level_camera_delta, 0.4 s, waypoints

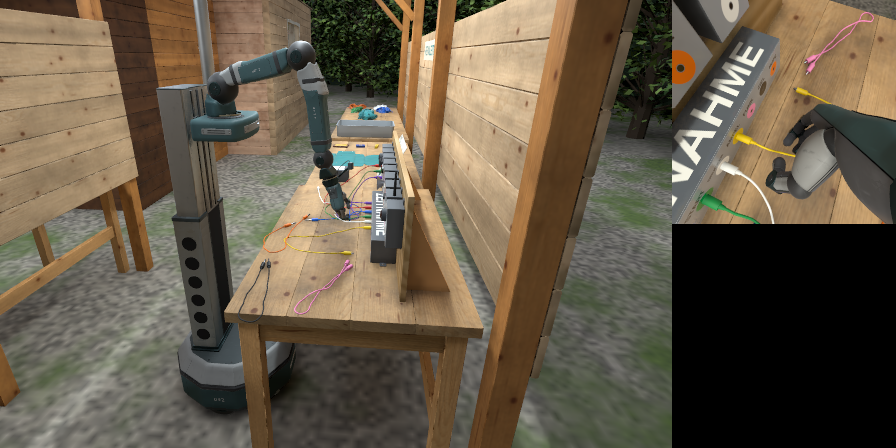R 54 565 1429, 47 74 47, -11 58 -80, 12, tips 17 28 107, 17 66 108, 6 44 74. Base. Camera 1509, 0 39 92, 100 -1 0

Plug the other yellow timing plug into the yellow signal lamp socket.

R464462447482492485501t500499500i500501500m500500500
